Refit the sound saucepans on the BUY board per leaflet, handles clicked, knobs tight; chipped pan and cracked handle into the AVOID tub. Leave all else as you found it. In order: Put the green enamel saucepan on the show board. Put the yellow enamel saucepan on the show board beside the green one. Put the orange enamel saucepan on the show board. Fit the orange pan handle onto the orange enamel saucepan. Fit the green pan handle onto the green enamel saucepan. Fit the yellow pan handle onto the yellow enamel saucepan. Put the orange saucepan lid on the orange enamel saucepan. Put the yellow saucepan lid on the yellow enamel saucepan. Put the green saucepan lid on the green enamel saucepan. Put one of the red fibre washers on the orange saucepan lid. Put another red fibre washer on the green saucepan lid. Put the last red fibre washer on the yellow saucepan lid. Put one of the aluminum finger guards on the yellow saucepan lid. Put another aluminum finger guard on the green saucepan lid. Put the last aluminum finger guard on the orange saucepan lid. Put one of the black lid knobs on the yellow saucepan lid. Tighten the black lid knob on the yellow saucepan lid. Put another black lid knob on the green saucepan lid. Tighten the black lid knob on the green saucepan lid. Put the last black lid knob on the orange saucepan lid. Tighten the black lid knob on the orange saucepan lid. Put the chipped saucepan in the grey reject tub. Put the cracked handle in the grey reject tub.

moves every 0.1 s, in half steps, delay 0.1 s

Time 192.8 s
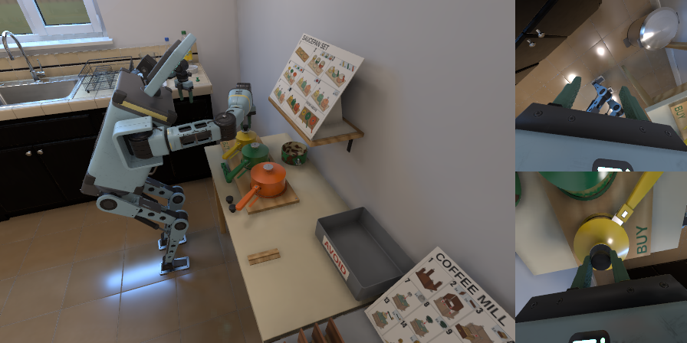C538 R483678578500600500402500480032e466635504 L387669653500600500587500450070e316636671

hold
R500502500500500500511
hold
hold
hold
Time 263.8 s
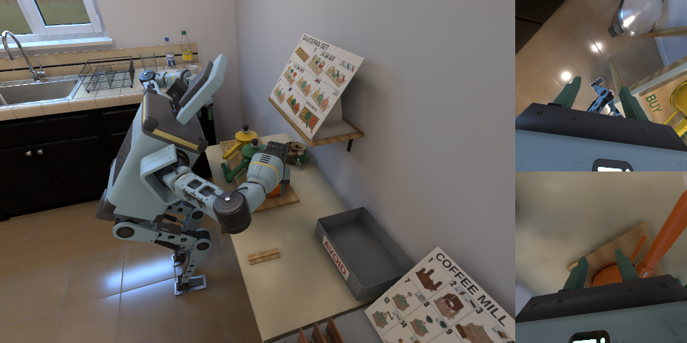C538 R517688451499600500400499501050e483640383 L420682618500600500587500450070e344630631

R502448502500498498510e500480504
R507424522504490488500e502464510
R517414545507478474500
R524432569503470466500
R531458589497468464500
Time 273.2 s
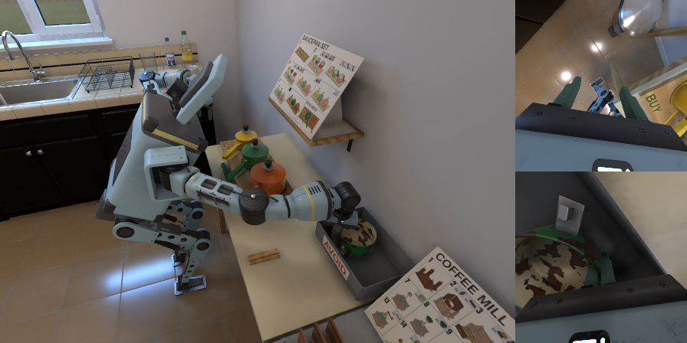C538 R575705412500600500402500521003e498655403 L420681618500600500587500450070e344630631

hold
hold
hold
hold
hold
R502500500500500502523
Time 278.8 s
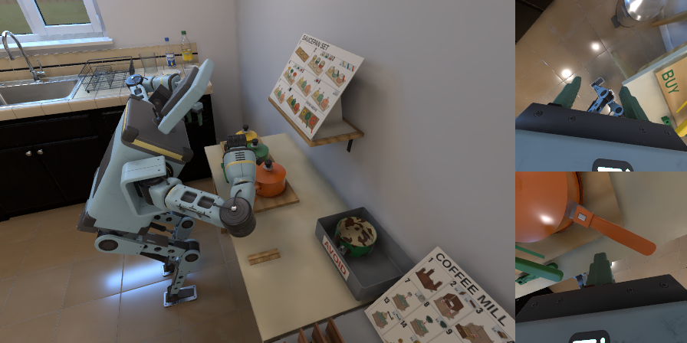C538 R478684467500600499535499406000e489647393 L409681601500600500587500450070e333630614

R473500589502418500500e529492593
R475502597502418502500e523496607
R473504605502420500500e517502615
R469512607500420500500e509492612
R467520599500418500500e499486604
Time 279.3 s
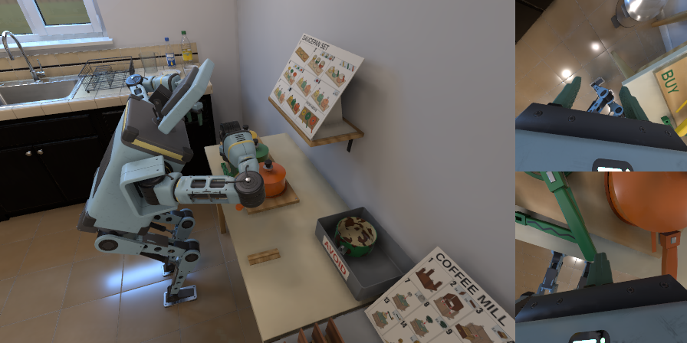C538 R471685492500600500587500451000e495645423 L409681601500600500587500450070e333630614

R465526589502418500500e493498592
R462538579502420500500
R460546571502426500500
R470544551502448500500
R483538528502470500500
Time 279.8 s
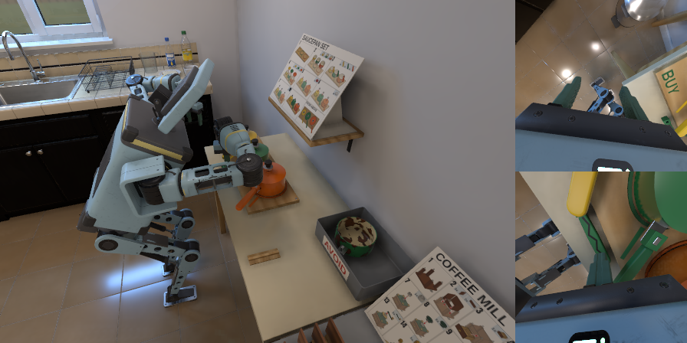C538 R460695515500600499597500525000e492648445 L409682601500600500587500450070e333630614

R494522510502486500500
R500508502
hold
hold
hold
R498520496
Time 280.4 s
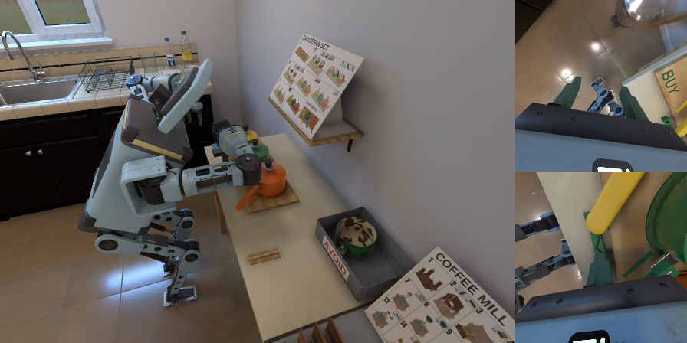C538 R459698516500600500595500531000e492650446 L409681601500600500587500450070e333630614

R496538494
R498538496
R500526498
R500512500
hold
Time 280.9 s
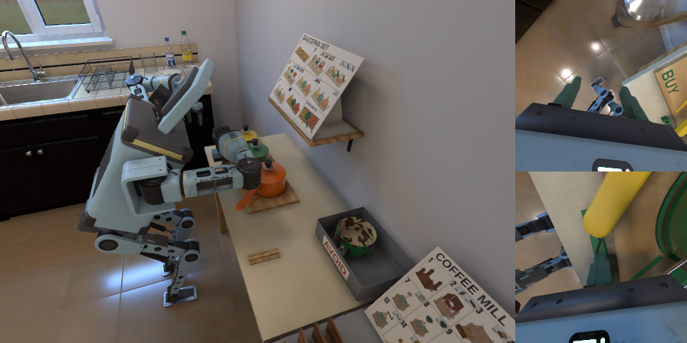C538 R459705516500600500595500531000e492654446 L408681601500600500587500450070e333630614

hold
R494508498
R484508496498500500500
R476506491
R474506491
R478506493
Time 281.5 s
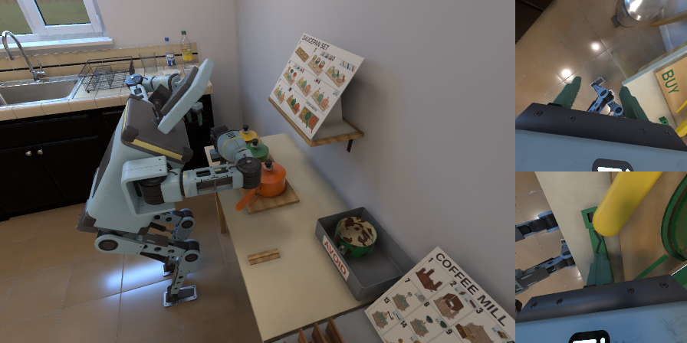C538 R456705514500600500595500531000e492654447 L408681601500600500587500450070e333630614

hold
R496506498
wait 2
R498500498
R498492498498500500540
R498476502500500500540
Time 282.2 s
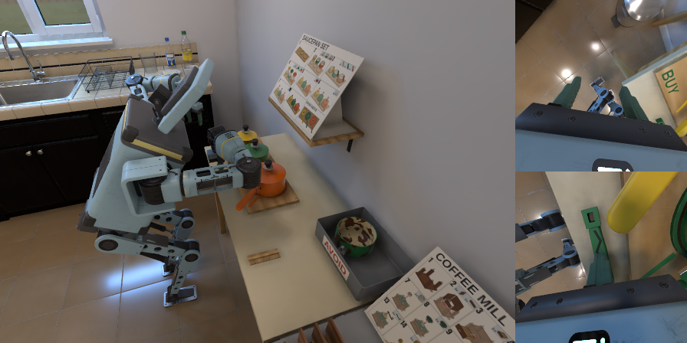C538 R454705514500600499595500531000e492654447 L409681601500600500587500450070e333630614

R498466506500502500540
R498474506500502502528
R498488508
hold
hold
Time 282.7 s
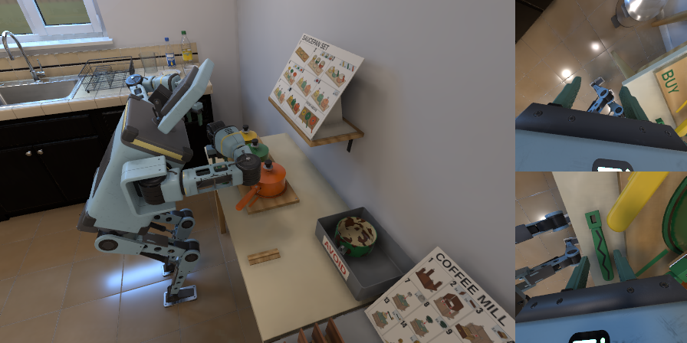C538 R453699515499600500595501530044e491651449 L409681601500600500587500450070e333630614

hold
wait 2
R502522500500500498494
R504542500500498498500
R502546502
R500540500
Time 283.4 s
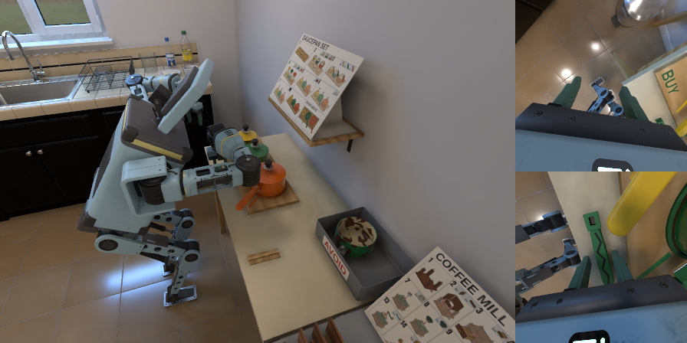C538 R454706515500600500595500531038e491655448 L409681601500600500587500450070e333630614

R500522500
R500508500
hold
R500500500500500500462
hold
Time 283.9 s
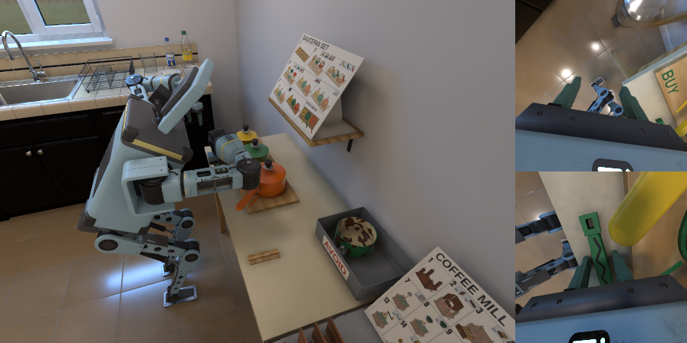C538 R453709515500600500595500531037e491657448 L409681601500600500587500450070e333630614

hold
hold
hold
hold
R492480498
R482456493
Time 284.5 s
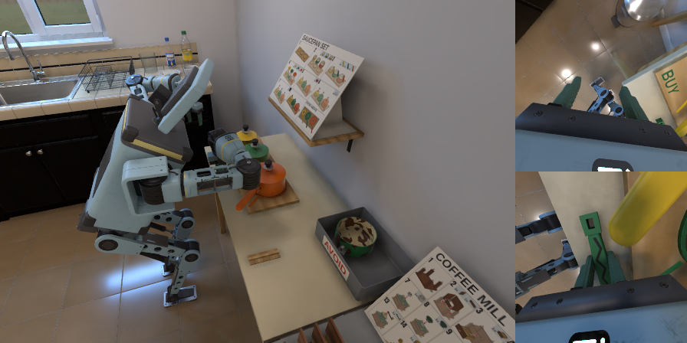C538 R453708515500600500595500531024e491656448 L409681601500600500587500450070e333630614

R472436487
R469420481500500500500
R485402482
R509390480e501428482
R527394465e503410452
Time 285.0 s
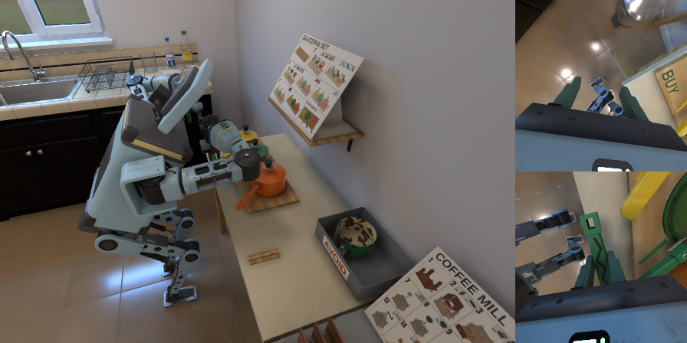C538 R449684511501600500595499531024e491642447 L409681601500600500587500450070e333630614

R540408447e504422428
R552438426e505442400
R561466408e505470382
R565486400e506506376
R565496400e500522378
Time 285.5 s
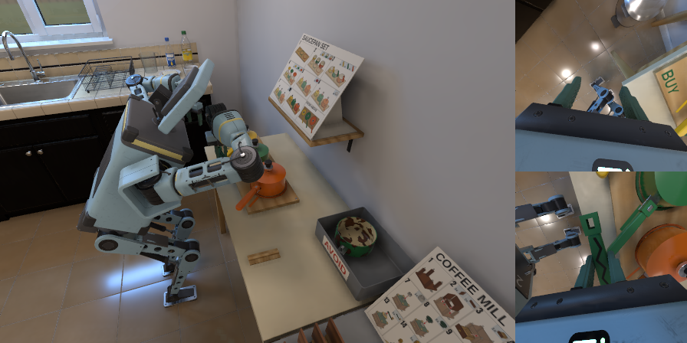C538 R463669489500600501595499531024e493630419 L409681601500600500587500450070e333630614

R569502402e484506379
R573500404e473502381
R577500406e471520391
R583502412e471526409
R590502419e470524425
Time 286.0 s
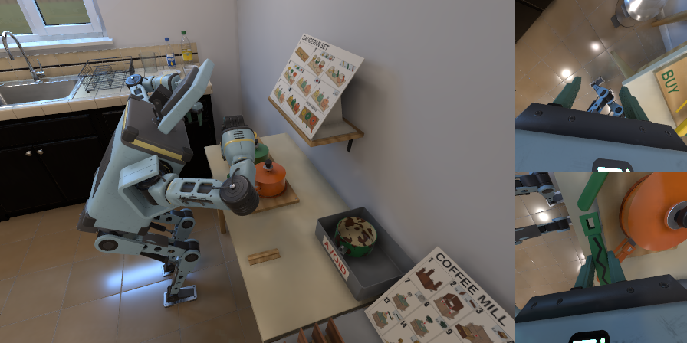C538 R483669463500600501595500531024e486635388 L409681601500600500587500450070e333630614

R596500425e474520443
R600500431e479516459
R602502435e481502469
R606502439e488496484
R608502441e494498492
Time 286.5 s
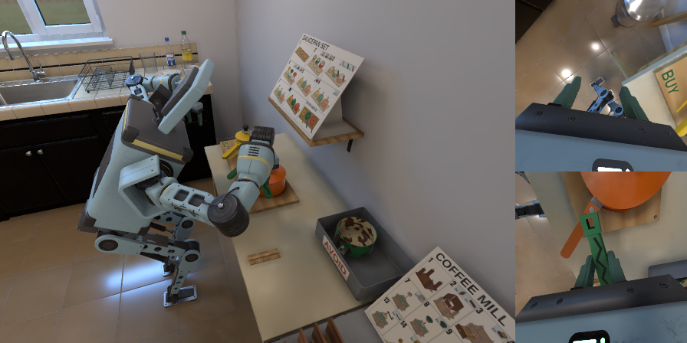C538 R514669442499600501595500531024e480638377 L409681601500600500587500450070e333630614

R606508439
R602514435
R596520433
R586524435
R566522448
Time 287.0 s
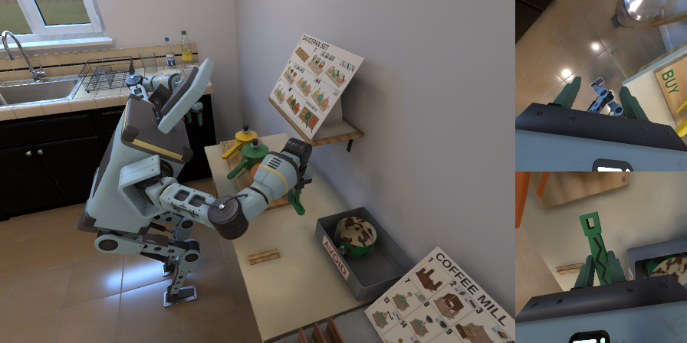C538 R539674424500600501595500531024e481640378 L409681601500600500587500450070e333630614

R543518463
R523510483
R508502496
R502500502498500500500
hold
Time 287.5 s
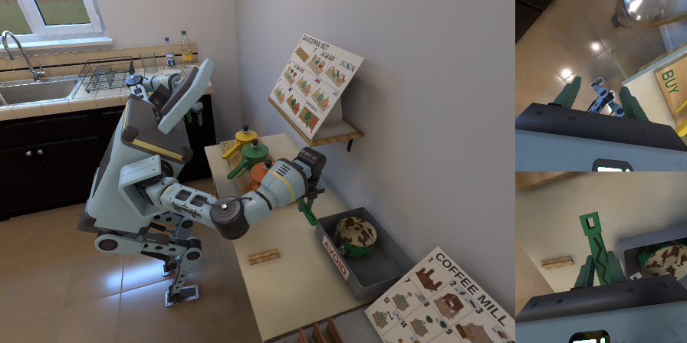C538 R543675421500600500595500531024e481641379 L409681601500600500587500450070e333630614

R500500500 B501500500
B505496500
B513489500
B523481500
B531475500
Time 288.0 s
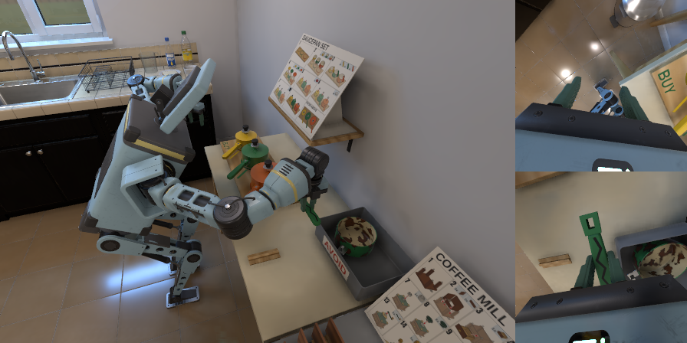C538 R551675418500600500595500531024e488641376 L417681598500600500587500450070e339630611

B535471500
B537469500
B536470500
B532473500
B526478500
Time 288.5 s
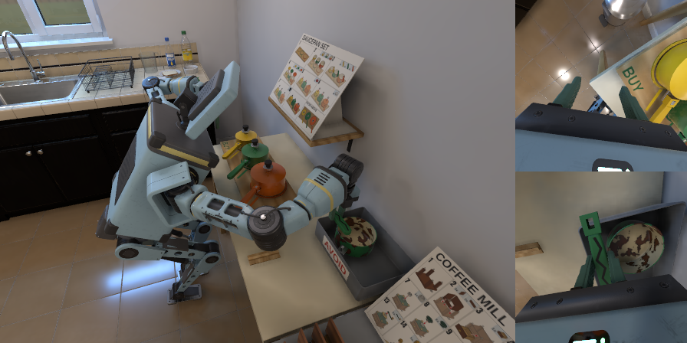C538 R575676408500600500595500531024e511641367 L441681588500600500587500450070e363630602

B518485500
B508493500
hold
hold
hold
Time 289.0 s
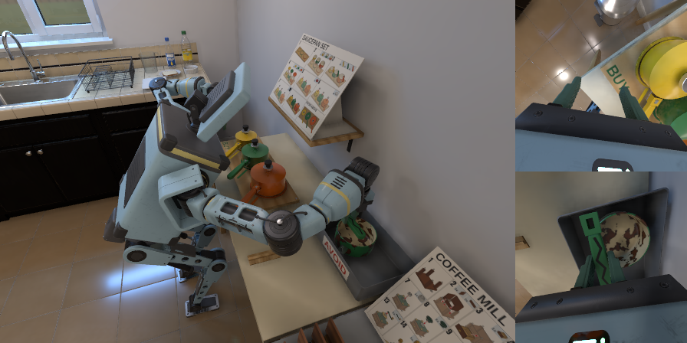C538 R578675407500600500595500531024e517641365 L444681587500600500587500450070e369630600

hold
hold
hold
R498474494500498500500
R503452482500490500500
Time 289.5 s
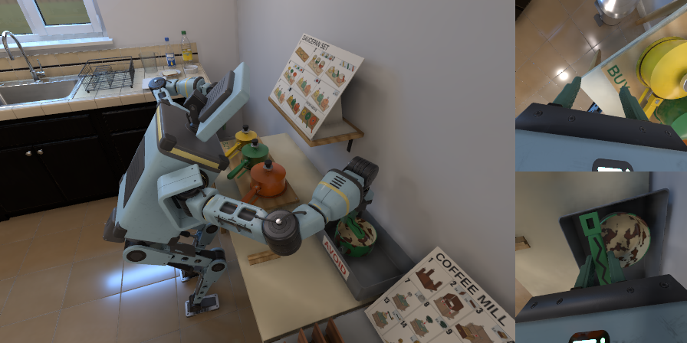C538 R579672406500600500594500533024e517640365 L444681587500600500587500450070e369630600

R512456448502464500500
R522476417504438500500
R541506405504434502500
R557532410502440504500
R554566430498450502500
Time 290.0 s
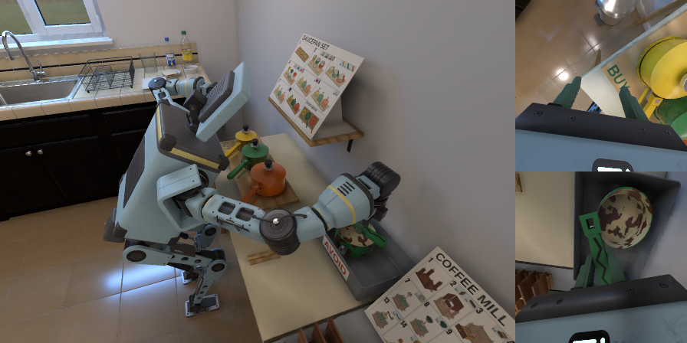C538 R587670386498600503569499573024e517639365 L444681587500600500587500450070e369630600

R539594451496460498500
R517590472496470496500
R496566490496478496500
R490564500498488496500
R490580502500496498500
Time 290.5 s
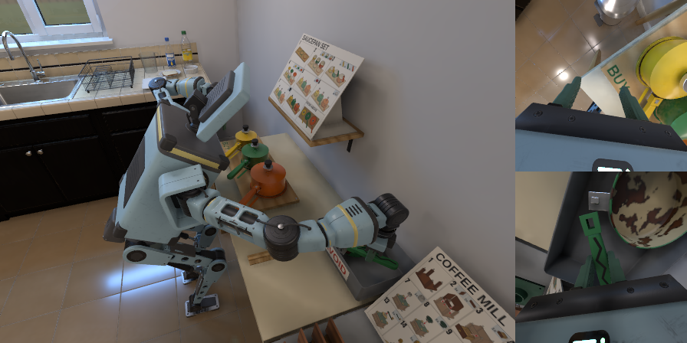C538 R591694379500600500548500588024e517647363 L444681587500600500587500450070e369630600

R494580502
R498564502500500500500
R500540500
hold
hold
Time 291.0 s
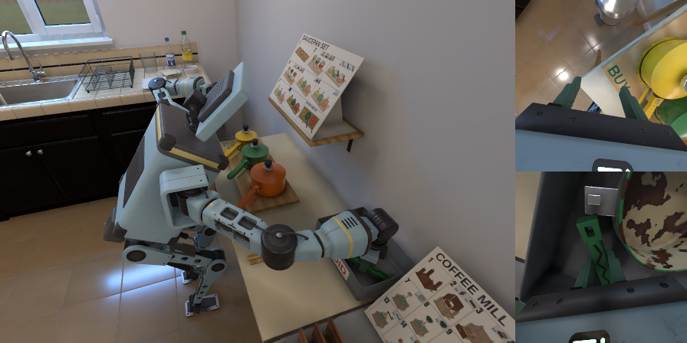C538 R591703380501600501548499588024e515652361 L444681587500600500587500450070e369630600

R498522500
R498526500
R498530500
R502502500500500500500
R500502500498500502500
hold
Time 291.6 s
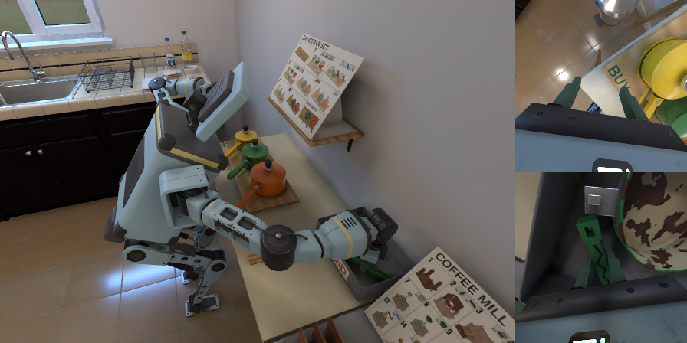C538 R591703380501600501548499588024e515652361 L444682587500600500587500450070e369630600

R498502500500500502500
hold
hold
R500500500500500500500
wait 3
R500500500500500500511
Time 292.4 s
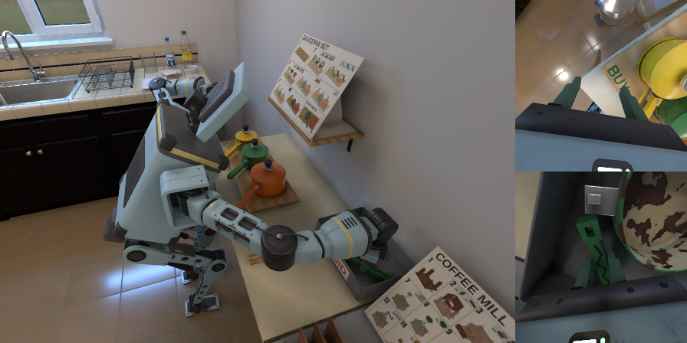C538 R591703379501600500548499588024e515652361 L444681587500600500587500450070e369630600

hold
hold
hold
hold
R500484500500500502500
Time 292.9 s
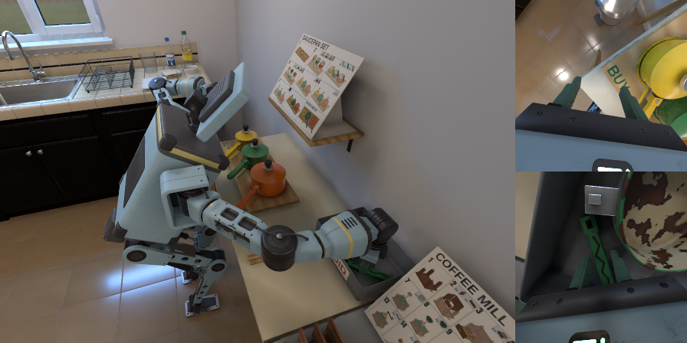C538 R591703379501600500548499588035e515652361 L444681587500600500587500450070e369630600

R498462500
R498430502
R500402500
R476408493
R441434480498500502535
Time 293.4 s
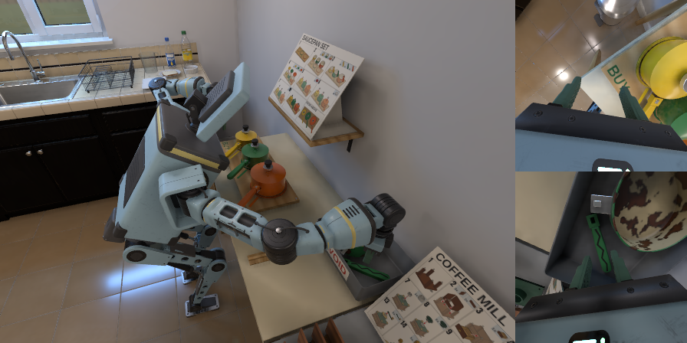C538 R588684379500600500548500588035e515645361 L444682587500600500587500450070e369630600

R413464469
R399484465
R411496469
R435500478502500502500
R462502489
